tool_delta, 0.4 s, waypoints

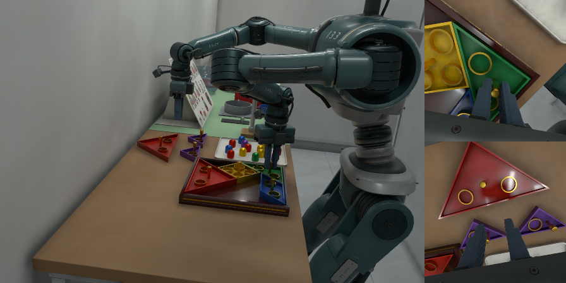R -84 394 1424, 0 100 0, 12 0 99, 28. L 211 468 1219, 0 100 1, 96 -1 28, 12. Base. Camera 517, 2 32 95, 100 -8 0

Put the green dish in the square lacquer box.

R500500500 L500500501500500500515
